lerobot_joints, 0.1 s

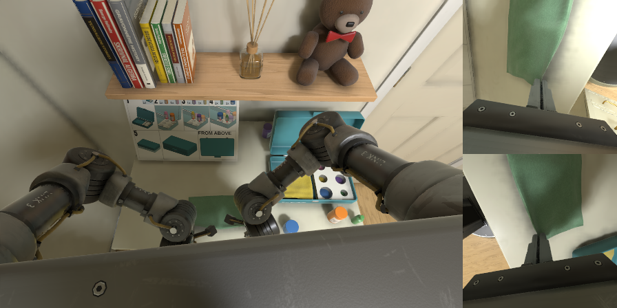R joints 56 3 -128 106 -69 -57 114, 274 -99 835, 25 -2 -97, 97 -8 25, 2. L joints 50 10 -126 108 -66 -75 99, 287 117 836, 43 -3 -90, -90 7 -43, 2. Torso joints 940. Base. Head -6 60. Camera 116 -6 1619, 49 -5 -87, -10 -99 0
{"right_j1.pos": 55.8, "right_j2.pos": 3.1, "right_j3.pos": -128.1, "right_j4.pos": 106.3, "right_j5.pos": -68.6, "right_j6.pos": -56.9, "right_j7.pos": 114.2, "right_grip.pos": 2, "left_j1.pos": 50.5, "left_j2.pos": 9.5, "left_j3.pos": -126.3, "left_j4.pos": 108.0, "left_j5.pos": -66.1, "left_j6.pos": -75.5, "left_j7.pos": 98.9, "left_grip.pos": 2, "t1.pos": 940.2, "forward.pos": 0.0, "left.pos": 0.0, "turn_left.pos": 0.0, "pan.pos": -5.8, "tilt.pos": 60.3}

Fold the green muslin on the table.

{"right_j1.pos": 53.2, "right_j2.pos": 1.9, "right_j3.pos": -128.9, "right_j4.pos": 105.9, "right_j5.pos": -70.9, "right_j6.pos": -59.5, "right_j7.pos": 117.3, "right_grip.pos": 0, "left_j1.pos": 46.4, "left_j2.pos": 10.0, "left_j3.pos": -125.4, "left_j4.pos": 107.5, "left_j5.pos": -68.2, "left_j6.pos": -80.6, "left_j7.pos": 99.8, "left_grip.pos": 0, "t1.pos": 940.2, "forward.pos": 0.1, "left.pos": 0.0, "turn_left.pos": 0.0, "pan.pos": -5.7, "tilt.pos": 60.2}
